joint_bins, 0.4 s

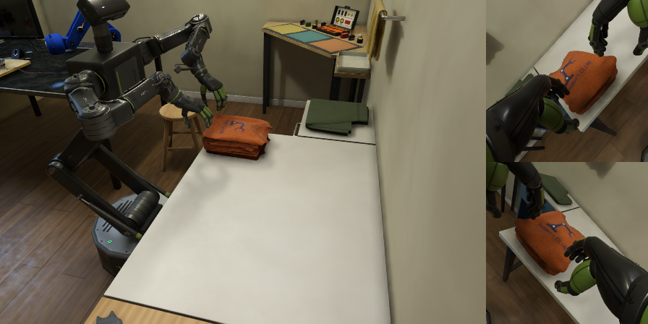R joints 93 49 -87 132 57 -72 69, 427 -91 131, 8 8 -99, 93 35 10, 56, tips 15 11 124, 21 82 125, 4 82 125, -13 83 121, -28 85 109. L joints 113 44 -109 131 59 -60 79, 428 76 130, 7 -8 -99, -93 35 -10, 57, tips 15 -11 124, 21 -82 125, 4 -83 125, -13 -83 122, -27 -85 109. Torso joints 328. Base. Camera 923 -1228 776, -22 80 -56, 97 26 -2

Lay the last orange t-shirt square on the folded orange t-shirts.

144 140 141 114 171 124 100 150 128 128 128 128 128 128 128 128 128 128 128 128 128 128 128 151 143 131 118 176 128 93 151 128 128 128 128 128 128 128 128 128 128 128 128 128 128 128 128 128 128 128
